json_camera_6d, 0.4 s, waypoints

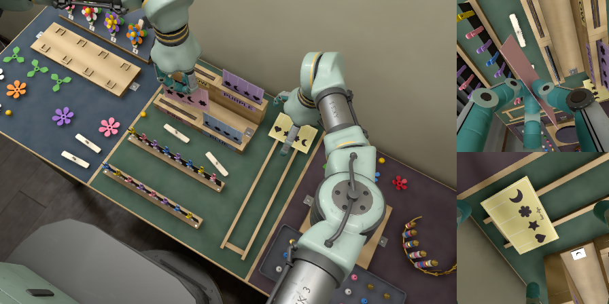R 166 -64 904, -4 35 94, -100 5 -6, 136, tips 0 -76 146, 65 38 147, -66 38 146. L -95 -141 776, 2 44 90, 39 -83 40, 0, tips 0 7 148, 7 -4 146, -7 -4 146. Base. Camera 897, 3 -36 -93
{"right": {"position": [0.166, -0.064, 0.904], "rotation": [0.070, 0.936, -0.344, -0.997, 0.051, -0.064], "gripper": 0.136, "thumb": [0.000, -0.076, 0.146], "index": [0.065, 0.038, 0.147], "middle": [-0.066, 0.038, 0.146]}, "left": {"position": [-0.095, -0.141, 0.776], "rotation": [-0.923, -0.337, 0.188, 0.385, -0.832, 0.399], "gripper": 0.000, "thumb": [0.000, 0.007, 0.148], "index": [0.007, -0.004, 0.146], "middle": [-0.007, -0.004, 0.146]}, "base": [0.000, 0.000, 0.000]}

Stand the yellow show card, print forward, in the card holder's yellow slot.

{"right": {"position": [0.166, -0.059, 0.917], "rotation": [0.044, 0.932, -0.359, -0.998, 0.029, -0.049], "gripper": 0.135, "thumb": [0.000, -0.076, 0.146], "index": [0.065, 0.038, 0.146], "middle": [-0.065, 0.038, 0.146]}, "left": {"position": [-0.131, -0.163, 0.832], "rotation": [-0.862, -0.465, 0.200, 0.506, -0.801, 0.319], "gripper": 0.000, "thumb": [0.000, -0.005, 0.142], "index": [0.000, 0.005, 0.141], "middle": [-0.001, 0.004, 0.142]}, "base": [0.000, 0.000, 0.000]}
